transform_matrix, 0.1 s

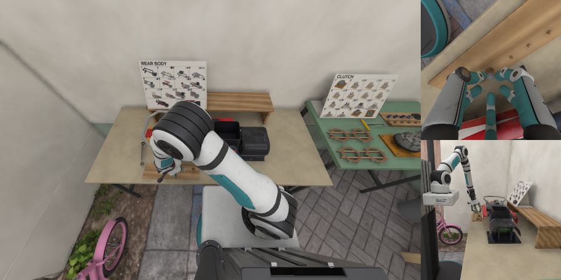R 351 400 70, 34 -1 -94, 94 -1 34, 36, tips 0 -26 146, 25 -8 146, 15 21 147, -15 21 146, -25 -8 146. Base. Head 0 57. Camera 10 189 906, 54 0 -84, 0 -100 0
matrix: 0.012 0.940 0.342 0.351 1.000 -0.011 -0.007 0.400 -0.003 0.342 -0.940 0.070; gripper: 0.036; thumb: 0.000 -0.026 0.146; index: 0.025 -0.008 0.146; middle: 0.015 0.021 0.147; ring: -0.015 0.021 0.146; little: -0.025 -0.008 0.146
base: 0.000 0.000 0.000
head: 0.001 0.996

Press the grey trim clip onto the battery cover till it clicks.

matrix: 0.013 0.940 0.342 0.358 1.000 -0.012 -0.007 0.401 -0.002 0.342 -0.940 0.052; gripper: 0.027; thumb: 0.000 -0.021 0.146; index: 0.020 -0.007 0.147; middle: 0.013 0.018 0.146; ring: -0.013 0.018 0.146; little: -0.022 -0.007 0.146
